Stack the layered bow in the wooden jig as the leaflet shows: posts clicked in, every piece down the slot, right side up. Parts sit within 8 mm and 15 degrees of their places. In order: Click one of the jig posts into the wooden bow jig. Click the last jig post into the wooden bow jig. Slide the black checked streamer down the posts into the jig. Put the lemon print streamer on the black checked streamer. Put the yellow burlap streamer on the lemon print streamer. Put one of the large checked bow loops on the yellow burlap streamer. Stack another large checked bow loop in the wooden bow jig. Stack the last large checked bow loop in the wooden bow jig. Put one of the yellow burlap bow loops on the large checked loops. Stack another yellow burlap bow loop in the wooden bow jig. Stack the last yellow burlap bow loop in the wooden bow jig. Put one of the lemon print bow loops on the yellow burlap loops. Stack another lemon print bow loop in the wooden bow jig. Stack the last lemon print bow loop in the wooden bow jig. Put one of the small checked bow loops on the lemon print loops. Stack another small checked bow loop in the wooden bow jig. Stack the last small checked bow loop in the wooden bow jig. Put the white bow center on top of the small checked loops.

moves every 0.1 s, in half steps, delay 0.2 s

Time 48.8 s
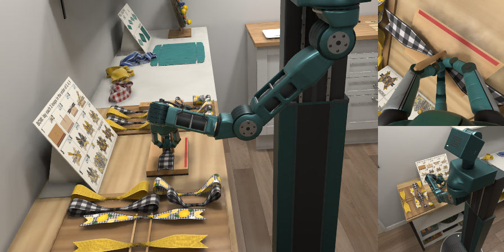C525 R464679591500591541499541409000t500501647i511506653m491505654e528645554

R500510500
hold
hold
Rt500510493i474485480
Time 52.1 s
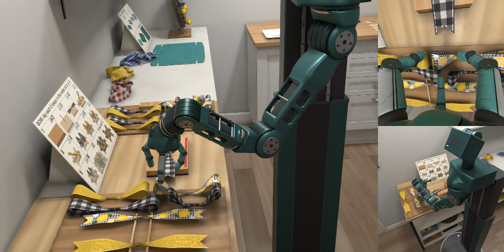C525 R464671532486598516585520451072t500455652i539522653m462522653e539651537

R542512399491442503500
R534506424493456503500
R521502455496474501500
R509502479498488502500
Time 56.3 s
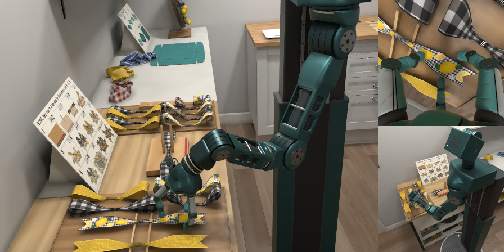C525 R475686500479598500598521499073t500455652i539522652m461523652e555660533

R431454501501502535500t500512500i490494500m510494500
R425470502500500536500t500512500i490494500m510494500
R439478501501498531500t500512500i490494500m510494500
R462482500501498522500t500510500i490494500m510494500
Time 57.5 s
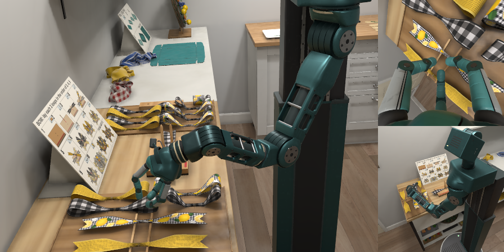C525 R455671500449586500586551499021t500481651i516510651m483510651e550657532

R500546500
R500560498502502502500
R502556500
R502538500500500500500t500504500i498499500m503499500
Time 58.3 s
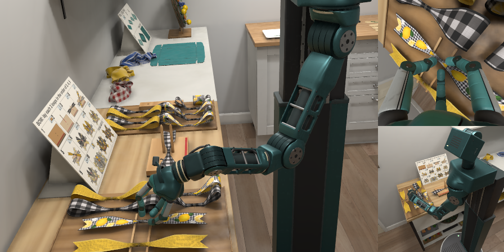C525 R455686500448586501586552499019t500483653i516509653m484509653e554660534

Rt500506500i495497500m505497500
Rt500506499i494497499m506497499
Rt500506500i493496499m507496499
Rt500504500i493496499m507496499
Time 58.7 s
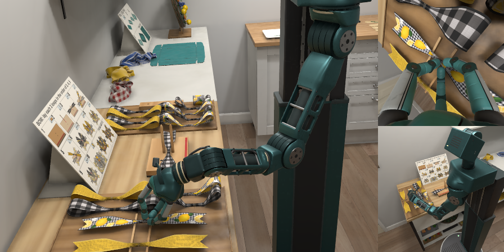C525 R455686500448586501586552499008t500490653i512507654m488507654e554660534

Rt500502498i494496496m506496496
Rt500508494i486492490m514492490
Rt500515489i477487482m523487482
Rt500519487i472484477m528484477
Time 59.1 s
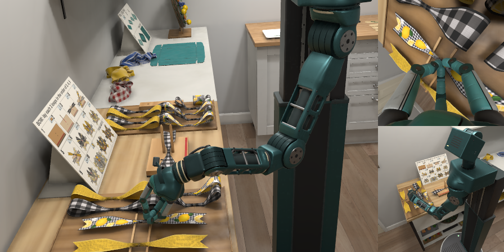C525 R455686500448586501585552499002t500494653i510506655m490506655e554660534

Rt500516489
Rt500513491
hold
hold
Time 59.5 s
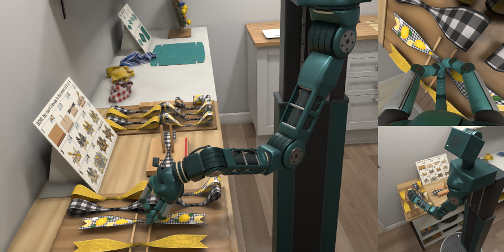C525 R455686500448586501586552499000t500501648i510506654m490506654e554660534

R500494500
R500484500
R498466500
R500454502
R500446502
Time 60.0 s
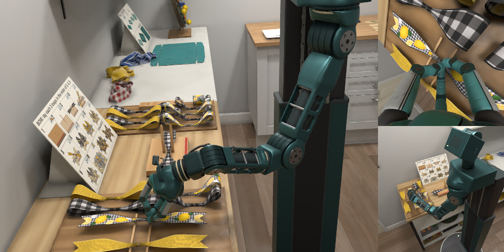C525 R455684500448586501586552499000t500501648i510506654m490506654e554660534

R499448508500502500500
R494458525500508500500
R489468547502512500500
R485472572502518500500
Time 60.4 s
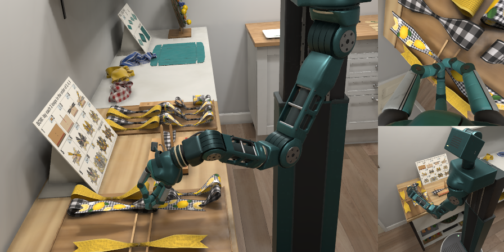C525 R455673501448586501586552498000t500501648i510506654m490506654e552658533

R484476591502524500500
R487478597502526500500
R491480598502526500500
R495480598502526498500
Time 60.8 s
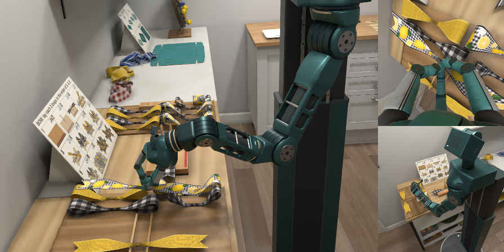C525 R451668518449585510584552486000t500501648i510506654m490506654e549658536

R498480601502528498500
R505480600502528500500
R509480599502528500500
R515482599500528500500
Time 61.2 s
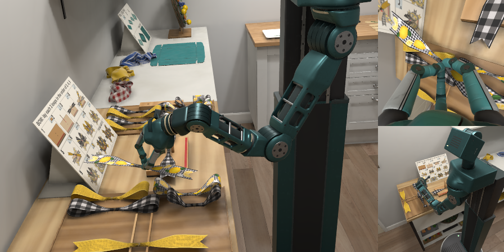C525 R451664539452586520580552470000t500501648i510506654m490506654e546657541

R517480600500528500500
R521482596500528498500
R526480595500530498500
R532482594500530500500
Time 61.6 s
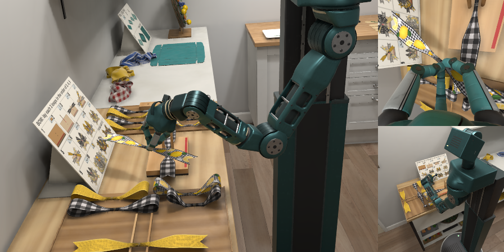C525 R454659561457586529573552455000t500501648i510506654m490506654e544657546

R536482593500530500500
R539484589500528500500
R536484579500526500500
R528490557500520498500
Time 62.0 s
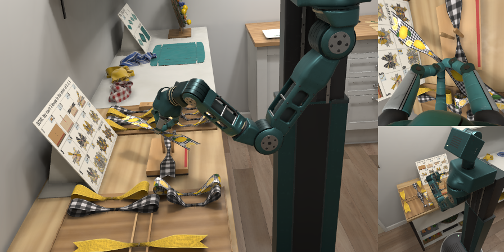C525 R461656581465586537561551440000t500501648i510506654m490506654e543657552

R517492533500512498500
R508496513500506500500
hold
hold
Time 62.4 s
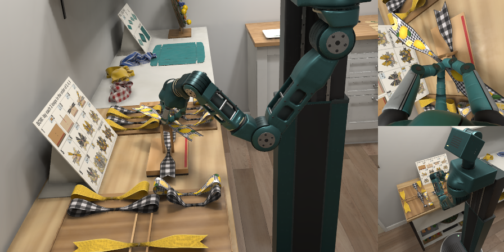C525 R466654592470586541554550432000t500501648i510506654m490506654e542657556

R500506500
R500514500498500500500
R500524500
R500532500
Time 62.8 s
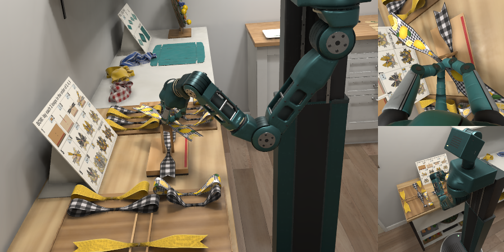C525 R466654592470586541553551432000t500501648i510506654m490506654e542657557

R500544500
R500554500
R502564502
R499564504i472484479
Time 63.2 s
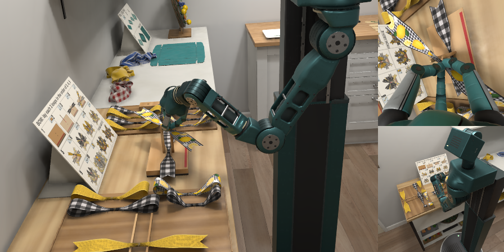C525 R466662592470587540553550432000t500501648i510506653m490506654e545659557

R500560502
R502556502
R501546504
R501538504
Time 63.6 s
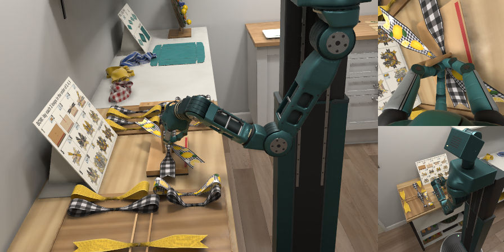C525 R466675592470587540553550432000t500501648i510506653m490506654e551662557

R499524504
R499516504
hold
hold
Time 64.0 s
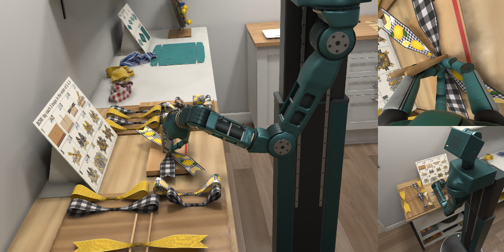C525 R466681592470587540553550432000t500502648i510506653m490506654e554663557

hold
R500500502
hold
hold
Ri472484478
R500500500
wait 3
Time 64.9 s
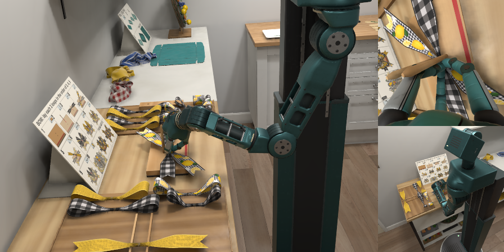C525 R466682591470587540553550432000t500502648i510506653m490506654e555663557

Rt500511493i473484479m528484479
Rt500503497i480489486m520488485
Rt500491502i494497495m506496494
Rt500483505i503502499m497502499
Ri504503499m496502499
Rt500489504i505503500m495503500
Rt500494501i503502500m497502500
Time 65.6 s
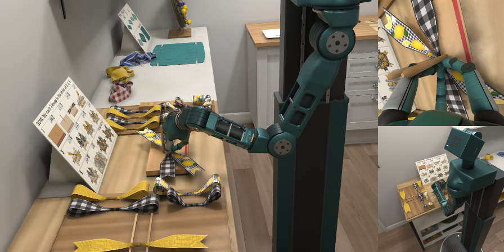C525 R466682592470587540553550432003t500495649i510506652m489506652e555663557

Rt500495500
Rt500496500
Rt500496501
Rm501500500
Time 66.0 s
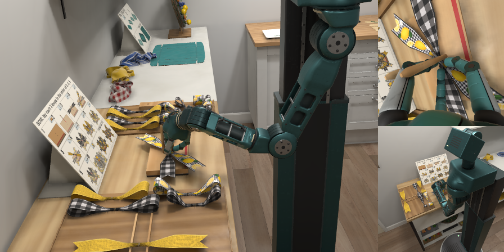C525 R466682591470587540553550432016t500485652i514508652m485508652e555664557

hold
Ri500500501
hold
hold
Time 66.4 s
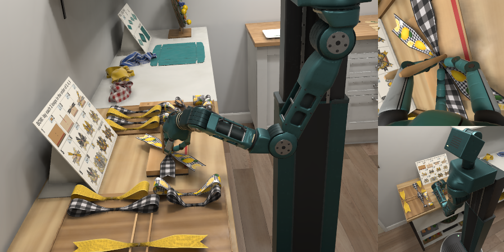C525 R466682591470586540553550432017t500483652i514508652m486508652e555664557

hold
R498488502
R502476500t500499501
R505456497
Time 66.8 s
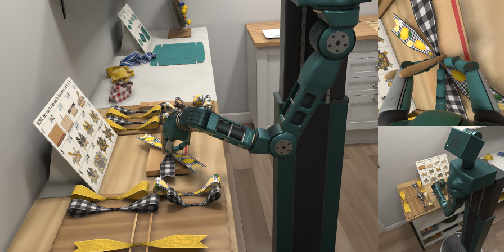C525 R466682591470586540553550432016t500483653i515508653m486508652e555664557

R507440491
R510428485t500502499
R510424485
R510426487
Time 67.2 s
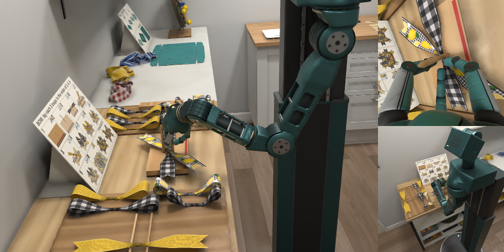C525 R467674591470586540553550432017t500482654i514508653m486508652e553663556

R508434489
R506452491
R505472495
R503486496
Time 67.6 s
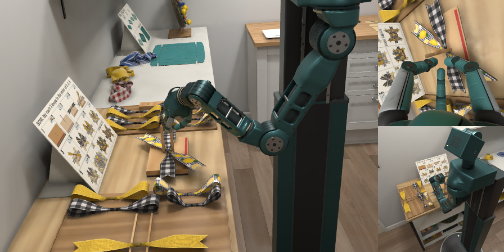C525 R469658588470587540553550432016t500483652i514508653m486508652e547659555

hold
R500500500
hold
hold
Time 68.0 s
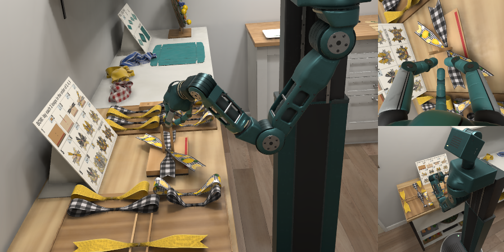C525 R470654587470587540553550432016t500483652i514508653m486508652e545658554

B505500500
B513500500
B523500500
B532500500
B540500500
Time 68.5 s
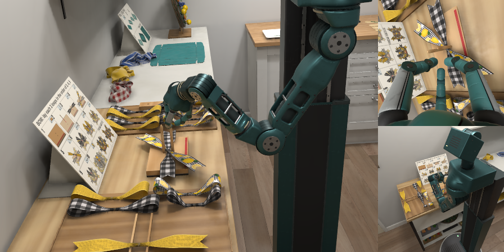C525 R470655584470587540553550431016t500483652i514508653m486508652e545658552

B548500500
B555500500
B560500499
B565500499
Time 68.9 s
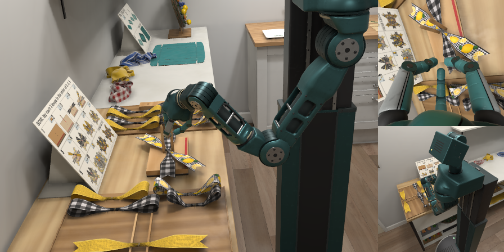C525 R470655566470587540553550431016t500483652i514508653m486508652e545658536

B568500500
B570500500
B571500500
B571500500
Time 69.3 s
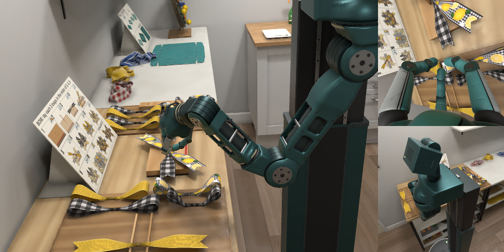C525 R470655538470587540553550432016t500483652i514508653m486508652e545658509

B568500500
B565500500
B561500500
B555500500
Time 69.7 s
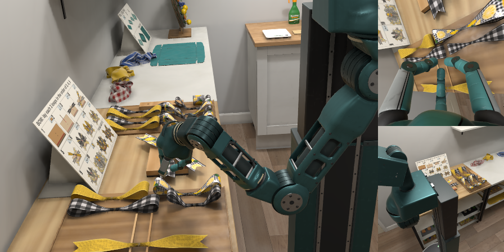C525 R469655508470587540553550432016t500483652i514508653m486508652e544658479

B548500500
B540500500
B532500500
B523500500
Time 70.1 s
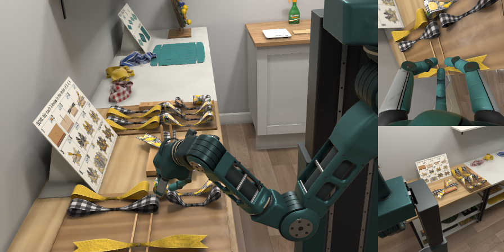C525 R469655485470586540553550432016t500483652i514508653m486508652e544658455

B514500500
hold
hold
hold
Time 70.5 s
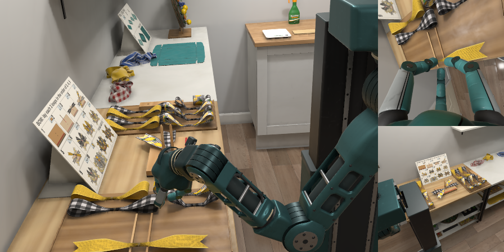C525 R469655476470586540553550432016t500483652i514508653m486508652e544658444

hold
hold
R489502490492502511500
R476504484480506521500
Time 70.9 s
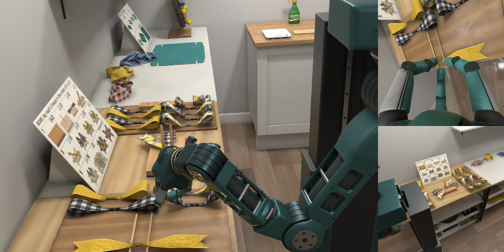C525 R469655477470587540553550431016t500483652i514508653m486508652e544658444

R461504478466510535500
R450500472454514547500
R444494467447516552500
R444486467445516554500t500497500i502501500m497502501
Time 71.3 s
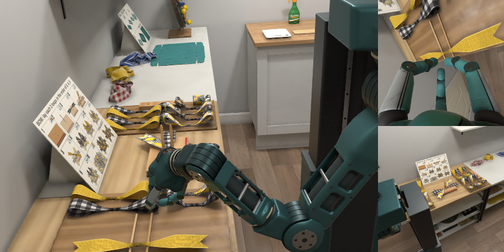C525 R463655473455585527540546420016t500483652i514508653m486508652e544658445

R448480472445518552500t500496500i503502500
R453474476443520552500
R456466481441520552500m498501500
R459462488440520549500
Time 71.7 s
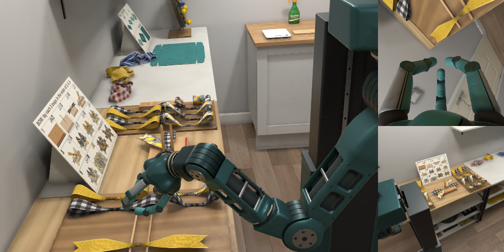C525 R450652466427568503515520403021t500481652i516509653m484509653e545659447

R466458495438520547500
R471458502438520545500
R476456508438522545500
R481458515437522543500
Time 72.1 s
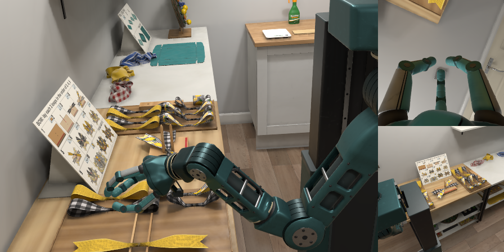C525 R442643463407537492500478402024t500480652i517510653m483510653e546659448

R488460522435522540500
R492464527435524540500
R497468532435524538500
R500472538434524536500
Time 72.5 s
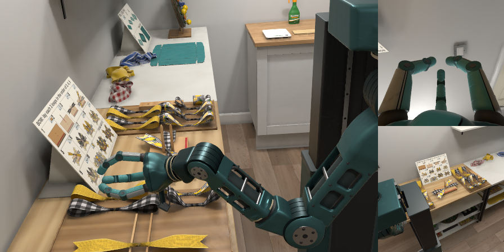C525 R438633467400504498499436423024t500480652i517510653m482510653e547660450

R505478543432524534500
R509484546432524534500
R513494549432524532500
R515502549432526532500
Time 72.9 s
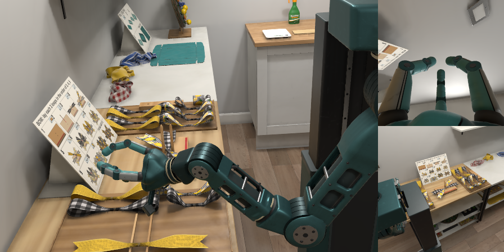C525 R438627476404482520509408462024t500480652i517510653m482510653e548660451

R517508549431526530500
R519516547431524528500
R519524546431524528500
R520532542429526525500
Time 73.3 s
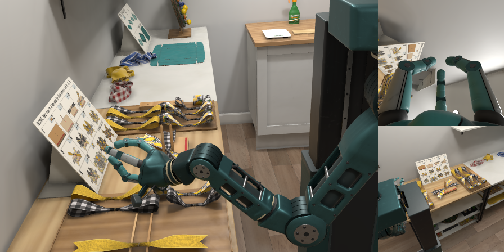C525 R442628487415479548528404507024t500480652i517510653m482510653e549661452

R521540536428526523500
R521544532428524523500
R520548525428524521500
R519552519428526521500
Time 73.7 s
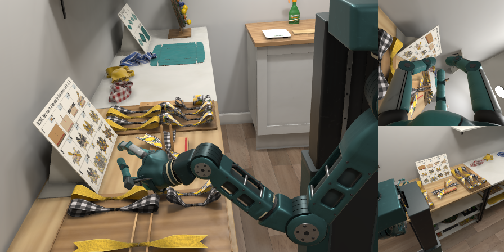C525 R446635496429496570549426546024t500480652i518510653m482510653e550661454

R519554511428526519500
R518558503427524517500
R515558494427524517500
R514556488427524517500
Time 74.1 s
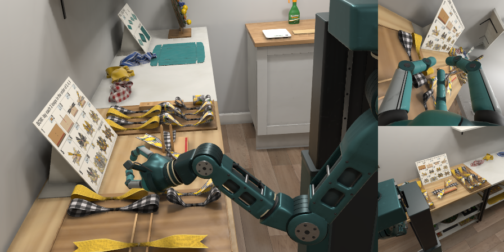C525 R451647500441526576568465565024t500480652i518510653m482510653e551662455

R512554478427522515500
R511550471425522513500
R508546465425522513500
R505542458425522513500
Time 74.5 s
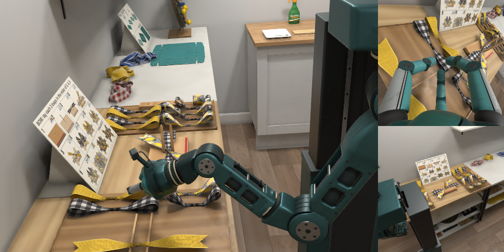C525 R454660496448559562580508559024t500480652i518510653m482510653e552662456

R503534454425522511500
R502526450424522508500
R502518450428520509500
R499512453436516508500
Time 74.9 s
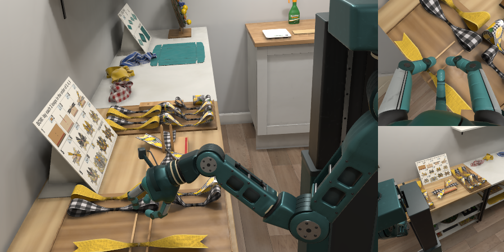C525 R455669486450581531586541531024t500480652i518510653m482510653e553662457

R499506465455512505500
R499502480473508502500
R500500490488502500500
hold
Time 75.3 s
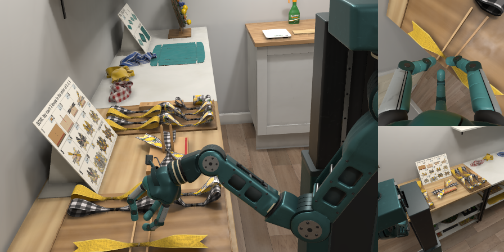C525 R454671477449586503586551503024t500480652i518510653m482510653e554663458

R500498500500500500500
hold
hold
R500512500
R500528502
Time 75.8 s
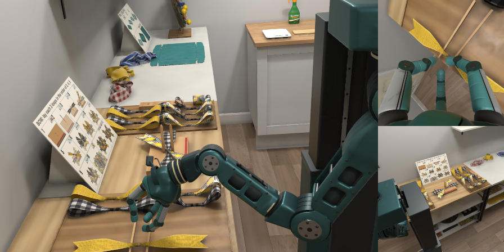C525 R454671476449586500586551500024t500480652i518510653m482510653e554663458

R500548502500502500500
R500560502
R502554498
R502538500t500503500i497498500m503498500
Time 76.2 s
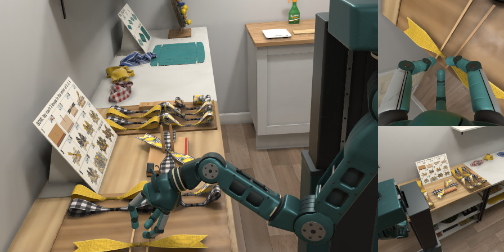C525 R454679476449586500586551500024t500480652i518510653m482510653e556664457

R500524500t500505500i495497500m505497500
R500512500t500505500
R500504500t500505500i495497500m505497500
Rt500505500i495497500m505497500
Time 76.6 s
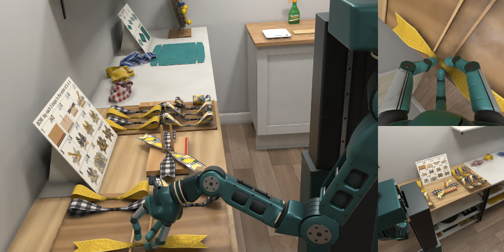C525 R454686476449586501586551500017t500483652i515508653m485508653e559665456

Rt500505500i495497500m505497500
Rt500505500i494496499m506497499
Rt500505500i493496499m506496499
Rt500505500i498499499m502499499
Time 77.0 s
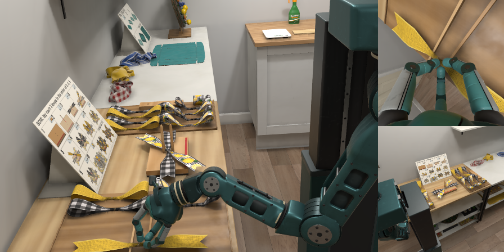C525 R454686476448586501586552500007t500489653i510506654m489506653e559665456

Rt500501500i496498498m504498498
Rt500504497i489494494m511494494
Rt500511493i480489487m520489487
Rt500518488i472484478m528484479
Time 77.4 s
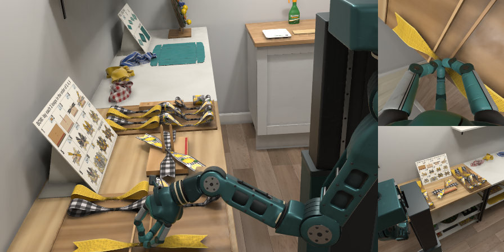C525 R454686476448586501586552500003t500493653i510506654m490506654e559665456

Rt500517489i470483477m529483477
Rt500513490
Rt500511492
hold
